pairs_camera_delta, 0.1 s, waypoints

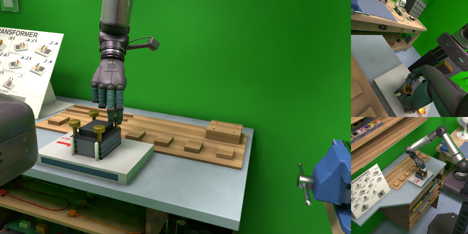R -147 -4 712, -7 94 34, 10 34 -93, 34, tips 15 22 124, 24 71 126, 7 71 125, -10 40 66, -22 39 59. Base. Camera 361, 6 -94 -34

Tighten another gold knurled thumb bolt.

position x=+0 y=-1 z=-1 rotation rx=+0.1 ry=+3.4 rz=+1.1 grip=-4 thumb thumb_x=+0 thumb_y=+6 thumb_z=+0 index index_x=+0 index_y=-6 index_z=+0 middle middle_x=+0 middle_y=-6 middle_z=+0 ring ring_x=+0 ring_y=+0 ring_z=+0 little little_x=+0 little_y=+0 little_z=+0 | base forward=-1 left=-1 turn_left=+0.0
